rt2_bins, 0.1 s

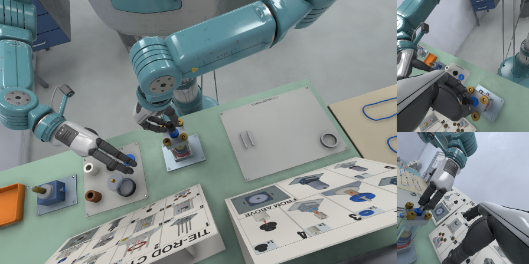R 523 -1 204, 4 47 -88, 44 78 44, 96, tips 15 -12 123, 21 106 124, 4 106 125. L 429 98 200, -3 33 -94, -11 94 34, 16, tips 17 -27 124, 24 -57 125, 6 -59 124. Base. Camera 658 256 669, -42 -15 -90, -14 99 -10

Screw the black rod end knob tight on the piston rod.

0 128 128 128 128 128 128 0 128 128 128 128 128 128 128 128 128 128 128 128 128 128 113 252 128 128 128 128 128 128 128 128 128 128 128 128
